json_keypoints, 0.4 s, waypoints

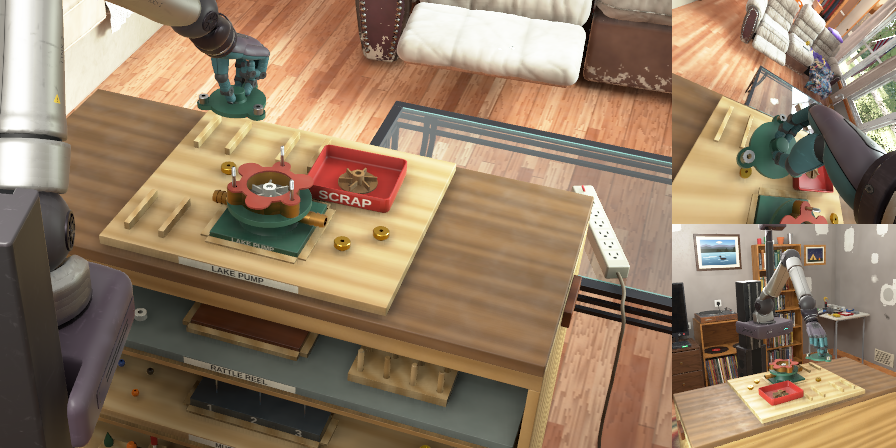R 672 -156 166, 6 -3 -100, 89 -46 7, 17, tips 15 30 124, 25 62 126, 7 63 125, -10 42 56, -22 42 51. Camera -941 -430 1107, 80 5 -60, 9 -100 3
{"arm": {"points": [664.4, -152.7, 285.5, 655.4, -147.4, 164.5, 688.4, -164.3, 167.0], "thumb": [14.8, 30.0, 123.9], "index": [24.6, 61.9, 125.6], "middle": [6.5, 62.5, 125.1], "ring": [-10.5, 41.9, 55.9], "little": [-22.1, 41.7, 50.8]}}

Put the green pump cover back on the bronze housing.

{"arm": {"points": [508.2, -227.0, 293.7, 505.3, -225.3, 173.2, 525.1, -235.4, 174.6], "thumb": [18.8, 54.0, 115.9], "index": [21.4, 49.1, 121.4], "middle": [5.9, 52.0, 120.1], "ring": [-10.7, 42.1, 55.8], "little": [-21.7, 41.7, 50.6]}}
